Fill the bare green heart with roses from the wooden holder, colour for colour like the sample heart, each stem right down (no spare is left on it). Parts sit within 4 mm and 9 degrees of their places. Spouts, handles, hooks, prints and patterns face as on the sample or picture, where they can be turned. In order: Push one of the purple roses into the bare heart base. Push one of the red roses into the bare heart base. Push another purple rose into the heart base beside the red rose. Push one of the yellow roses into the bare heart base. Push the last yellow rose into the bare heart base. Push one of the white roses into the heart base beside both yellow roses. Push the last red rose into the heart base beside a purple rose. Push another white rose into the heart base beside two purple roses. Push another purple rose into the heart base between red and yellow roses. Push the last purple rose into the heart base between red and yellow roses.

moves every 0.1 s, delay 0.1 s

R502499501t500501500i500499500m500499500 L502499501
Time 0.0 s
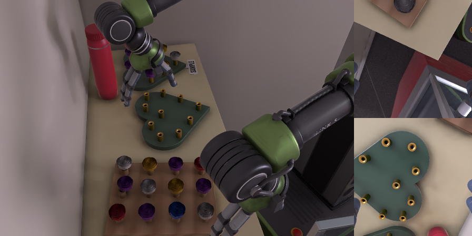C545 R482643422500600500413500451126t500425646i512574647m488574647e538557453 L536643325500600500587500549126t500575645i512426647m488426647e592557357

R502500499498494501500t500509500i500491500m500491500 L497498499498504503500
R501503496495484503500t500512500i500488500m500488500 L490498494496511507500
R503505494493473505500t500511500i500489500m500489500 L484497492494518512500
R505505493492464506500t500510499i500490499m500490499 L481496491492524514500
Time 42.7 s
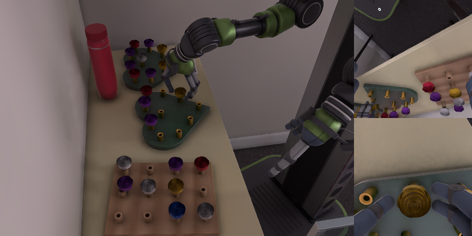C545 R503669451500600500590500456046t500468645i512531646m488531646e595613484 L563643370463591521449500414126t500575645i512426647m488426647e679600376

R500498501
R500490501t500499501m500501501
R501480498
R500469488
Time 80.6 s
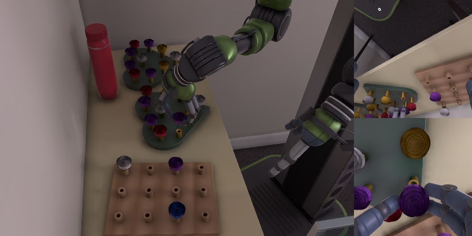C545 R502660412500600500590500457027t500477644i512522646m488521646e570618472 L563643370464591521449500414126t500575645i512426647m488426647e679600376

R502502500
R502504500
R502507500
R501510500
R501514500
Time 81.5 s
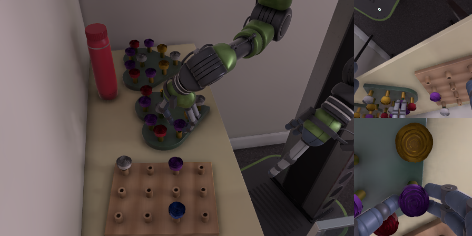C545 R503667412500600501590500457027t500477644i512522646m488521646e571618472 L563643370464591521449500414126t500575645i512426647m488426647e679600376

hold
Rm500497499
hold
Rt500503500
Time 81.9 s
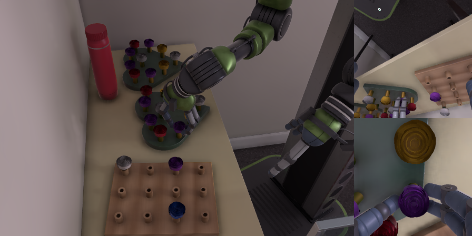C545 R502669412500600500590500457027t500478644i512521646m488521646e571618472 L563643370463591521449500414126t500575645i512426647m488426647e679600376

Ri500498500m500498500
Rt500501500i500499500m500499500
Rt500499500i500501500m500501500
Rt500498500i500503500m500503500
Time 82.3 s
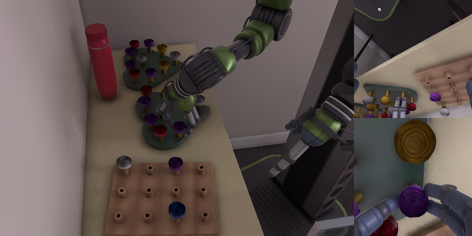C545 R502669412500600500590500457027t500477645i512521646m488521646e571618472 L563643370464591521449500414126t500575645i512426647m488426647e679600376

Rt500497500i500504500m500504500
Rt500496500i500505500m500505500
Rt500491500i500509500m500510500
hold
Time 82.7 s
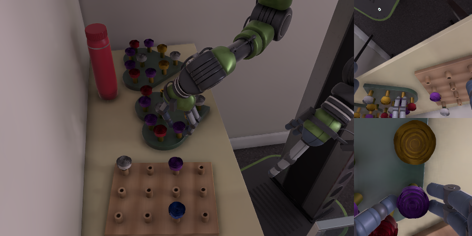C545 R503669412500600500590500457035t500473645i512526646m488525646e571618472 L563643370464591521449500414126t500575645i512426647m488426647e679600376

hold
Ri500503500
R500498500
R500489500t500499501i500501501
R500478498
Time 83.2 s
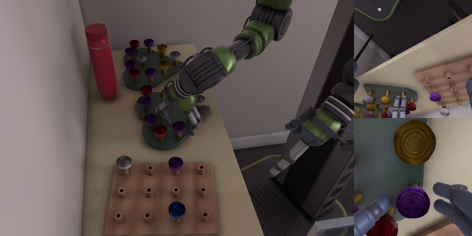C545 R502669412500600500590500457049t500466645i512533646m488533646e571618472 L563643370464591521449500414126t500575645i512426647m488426647e679600376

R499468486500502501500
R498464471500504500500
R496472453500507500500
R495484441500510500500
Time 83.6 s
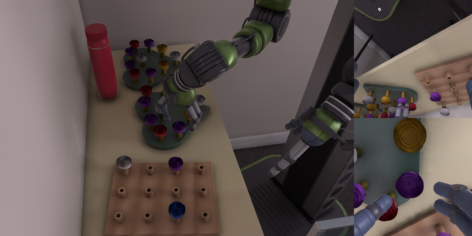C545 R502660408500600500589500455051t500466646i512533647m488533646e568618469 L563643370463591521449500414126t500575645i512426647m488426647e679600376

R495499436500511500500
R496509438500510500500
R497517454499507500500
R499520473499504500500
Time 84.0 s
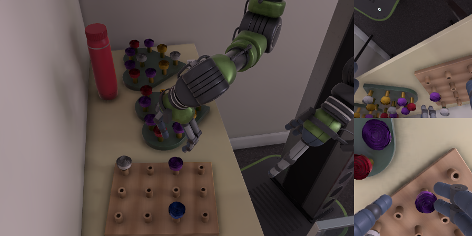C545 R500658387500600501583501445051t500466646i512533647m488533646e558615450 L563643370464591521449500414126t500575645i512426647m488426647e679600376

R500515489
hold
hold
R500500501
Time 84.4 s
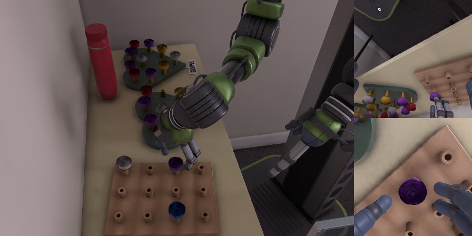C545 R500663379500600500581500442051t500466646i512533647m488533646e555613445 L563643370464591521449500414126t500575645i512426647m488426647e679600376

hold
R500501501t500505500i500495500m500496501
R500507502t500513500i500488500m500489501
R501514502t500513500i500488500m500488501
R501517502t500503499i500498499m500498499
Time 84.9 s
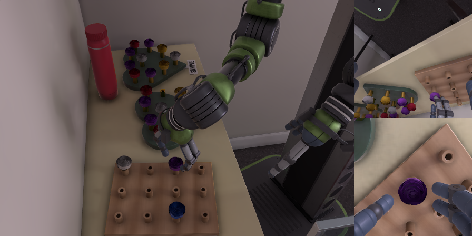C545 R500665379500600500581500442037t500473646i512527647m488527647e556613445 L563643370464591521449500414126t500575645i512426647m488426647e679600376

R501515501t500506498i500495498m500495498
Rt500507498i500494499m500495499
R500504501m500494499
Rt500506499
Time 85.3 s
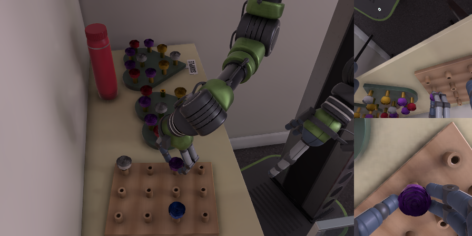C545 R500669379500600500581500442029t500477645i512523646m488523646e556614445 L563643370464591521449500414126t500575645i512426647m488426647e679600376

R500499501i500495499
R501491501
R501481501
R500469504500501500500
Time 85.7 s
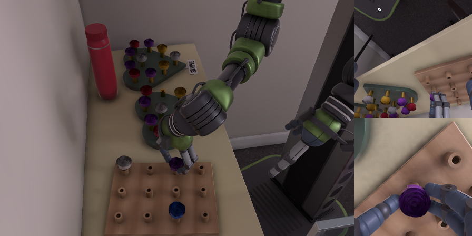C545 R500669380500600500581500442027t500478645i512522647m488523646e556614445 L563643370464591521449500414126t500575645i512426647m488426647e679600376

R499463511500502500500
R497464527500504500500
R495470544500507500500
R493480557500510500500
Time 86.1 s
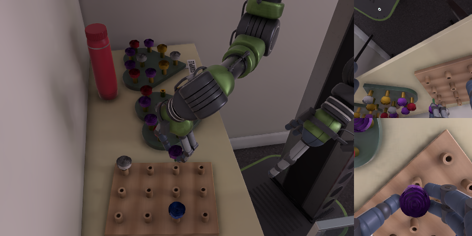C545 R499658383500600500580500440026t500479645i512522647m488522646e556614447 L563643370464591521449500414126t500575645i512426647m488426647e679600376

R492488562500513500500
R492494564501515500500
R492497564501516500500
R492499564501517500500
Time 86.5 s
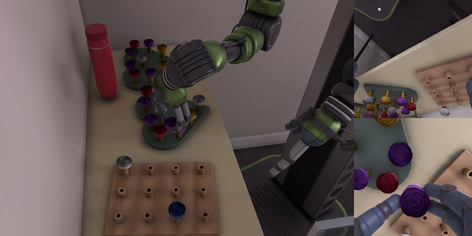C545 R497652403500600499571500429026t500479645i512521647m488522646e560617458 L563643370464591521449500414126t500575645i512426647m488426647e679600376

R493500563500517500500
R493500564500517500500
R493500564501517500500
R492501564501516500500
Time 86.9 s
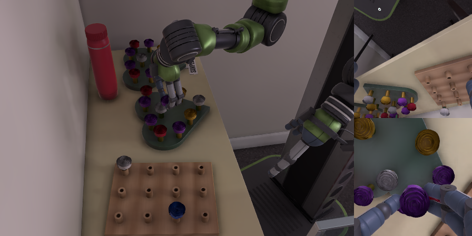C545 R493652425500600499555499416026t500479645i512521647m488522646e565618467 L563643370464591521449500414126t500575645i512426647m488426647e679600376

R492503562501515500500
R492508559501512500500
R493514553501510500500
R495518539i500495499m500496499
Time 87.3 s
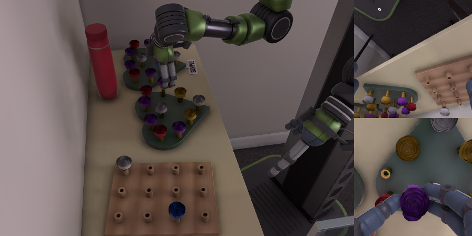C545 R490653447500600499538499408026t500479645i512521647m488522646e571618471 L563643370464591521449500414126t500575645i512426647m488426647e679600376

R498519524501504501500
R499514511
hold
hold
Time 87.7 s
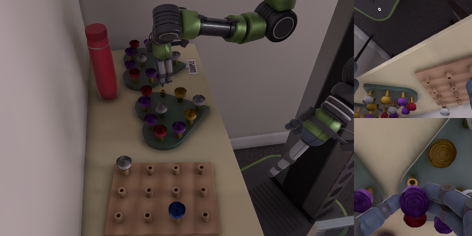C545 R489660458500600500533500405025t500479645i512521647m488521646e574618472 L563643370464591521449500414126t500575645i512426647m488426647e679600376

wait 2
R501500500
hold
R501500499
R501500499
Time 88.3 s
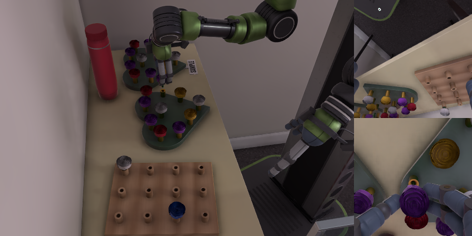C545 R489660458500600500533500405025t500479645i512521647m488521646e574618472 L563643370464591521449500414126t500575645i512426647m488426647e679600376

hold
hold
hold
R501504501
R501508501
